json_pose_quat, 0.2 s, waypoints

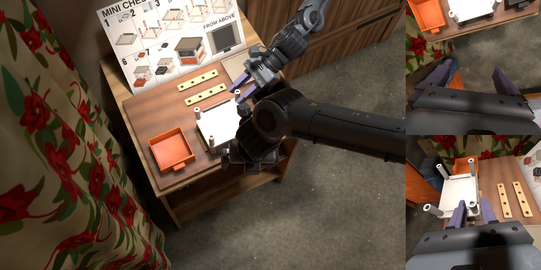R 463 -273 884, 82 6 -57, 8 -100 0, 34. L 560 -40 996, 1 -13 -99, -91 41 -7, 94. Base. Camera 739 232 1887, -12 -39 -91, -90 43 -7
{"right": {"position": [0.463, -0.273, 0.884], "rotation": [0.018, -0.886, -0.034, -0.462], "gripper": 0.034}, "left": {"position": [0.560, -0.040, 0.996], "rotation": [0.030, 0.539, -0.839, 0.058], "gripper": 0.094}, "base": [0.000, 0.000, 0.000]}

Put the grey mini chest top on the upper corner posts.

{"right": {"rotation": [0.017, -0.887, -0.035, -0.460]}, "left": {"position": [0.560, -0.040, 0.995]}}
